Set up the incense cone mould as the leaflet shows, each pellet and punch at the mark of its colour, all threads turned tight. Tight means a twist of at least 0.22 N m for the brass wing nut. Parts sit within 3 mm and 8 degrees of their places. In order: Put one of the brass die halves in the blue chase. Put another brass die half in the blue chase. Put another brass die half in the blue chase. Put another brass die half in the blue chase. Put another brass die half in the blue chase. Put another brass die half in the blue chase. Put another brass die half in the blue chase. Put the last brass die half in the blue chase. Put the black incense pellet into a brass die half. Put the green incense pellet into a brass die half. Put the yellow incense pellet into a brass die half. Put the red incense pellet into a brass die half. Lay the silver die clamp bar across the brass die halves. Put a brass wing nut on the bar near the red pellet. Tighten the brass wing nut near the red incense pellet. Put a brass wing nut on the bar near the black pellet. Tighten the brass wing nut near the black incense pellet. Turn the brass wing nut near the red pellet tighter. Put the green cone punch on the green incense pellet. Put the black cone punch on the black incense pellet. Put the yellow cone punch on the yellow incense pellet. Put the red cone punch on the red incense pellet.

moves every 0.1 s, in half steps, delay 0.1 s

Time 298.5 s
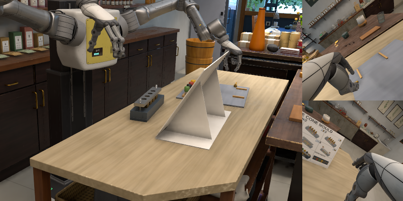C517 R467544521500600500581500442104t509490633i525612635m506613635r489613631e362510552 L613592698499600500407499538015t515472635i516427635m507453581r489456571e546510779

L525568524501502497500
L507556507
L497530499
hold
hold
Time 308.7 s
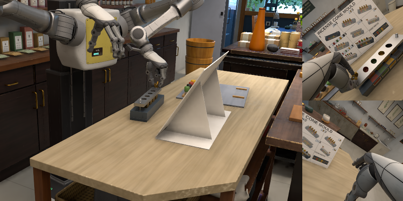C517 R467544521500600500581500442104t509490633i525612635m506613635r489613631e362510552 L510597623501600500412501548007t516465634i517432636m507452571r489455564e548504684

Lt498510500i499491500m500499504r500501504
Lt498512500i499490500m499499504r500501505
Lt499510500i500492500m499499504r500501505
hold
Li500498500m500500502r500500502
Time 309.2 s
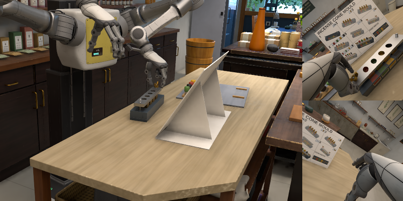C517 R467544521500600500581500442104t509490633i525612635m506613635r489613631e362510552 L510597623501600500412501548026t514478634i516420636m507451575r489456569e548504684

Lm500502504
hold
L494492509m500501502
L487486516501500502500
L479488509
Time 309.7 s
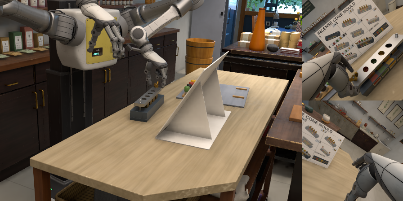C517 R467544520500600500581500442104t509490633i525612635m506613635r489613631e362510552 L510597624501600500413501548029t513481634i516418635m507453580r489456571e548503684

L474494493499500503500
L470498486e479494471
L467498493e476492470
L470498505e483498478
L469500515500502500500e453450476
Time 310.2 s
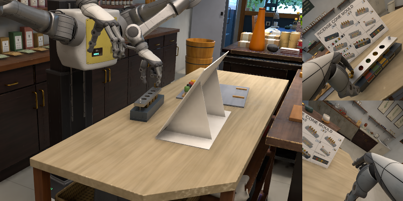C517 R467544520500600500581500442104t509490633i525612635m506613635r489613631e363510552 L503596623500600500412500548030t513481634i516415636m507453580r489456571e544501679

L473502517i501504500e380362466
L485498517i501505500e310318464
L498492516502498499500i500506499e335366481
Le417440497
L506496506
